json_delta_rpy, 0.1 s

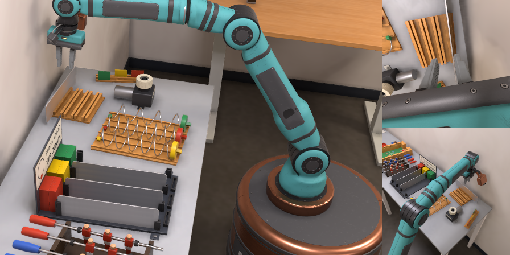R 893 303 968, 5 1 -100, 98 17 5, 30. Base. Camera 51 1907 2013, 20 -79 -58, -95 -30 9

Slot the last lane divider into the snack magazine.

{"arm": {"position": {"x": 2.8, "y": -3.0, "z": 0.1}, "rotation": {"roll": 0.1, "pitch": 0.0, "yaw": -0.8}}}
